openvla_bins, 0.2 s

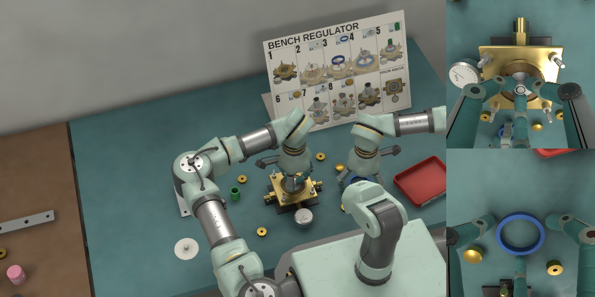R 382 97 1804, 7 61 79, -25 78 -58, 74, tips 0 -46 146, 39 22 146, -39 22 147. L 190 89 1760, 7 61 79, -71 -53 47, 14, tips 0 15 146, 13 -7 146, -14 -8 145. Base. Camera 1523, -7 -61 -79

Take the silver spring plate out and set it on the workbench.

128 125 124 128 128 128 139 128 128 128 129 129 128 128 128 128 128 128 128 128 128 128 0 128 128 128 128 128 128 128 128 128 128 128 128
